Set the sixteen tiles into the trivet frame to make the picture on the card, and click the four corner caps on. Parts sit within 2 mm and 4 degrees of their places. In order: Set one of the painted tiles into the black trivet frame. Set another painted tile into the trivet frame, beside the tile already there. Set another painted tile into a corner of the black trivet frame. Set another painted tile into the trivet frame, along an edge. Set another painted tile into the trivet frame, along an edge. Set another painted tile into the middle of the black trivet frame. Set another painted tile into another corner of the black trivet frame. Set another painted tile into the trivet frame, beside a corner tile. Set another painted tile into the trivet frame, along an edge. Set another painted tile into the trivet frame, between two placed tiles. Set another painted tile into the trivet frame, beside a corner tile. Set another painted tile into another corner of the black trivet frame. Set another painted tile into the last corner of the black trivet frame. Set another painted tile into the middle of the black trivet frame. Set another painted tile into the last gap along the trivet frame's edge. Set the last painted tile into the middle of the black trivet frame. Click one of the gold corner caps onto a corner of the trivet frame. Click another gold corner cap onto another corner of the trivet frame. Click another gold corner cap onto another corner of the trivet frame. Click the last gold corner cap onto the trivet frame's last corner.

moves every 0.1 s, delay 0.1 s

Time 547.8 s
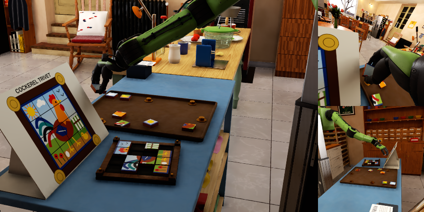C521 R447606559463593509463477590040t515518624i524572625m507574625r489543556e536539567

R534535459489526491500
R536534459492524490500
R538532460494522489500
R541530461496520488500t500512498i500496499m499493498
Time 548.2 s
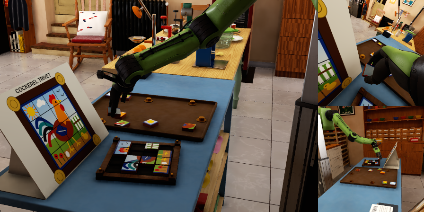C521 R463621542478597506498493600040t515518624i524572625m507574625r489543556e537552547

R541527462498517487500
R536521466499513488500
R528514473500510491500
R516508485500505495500
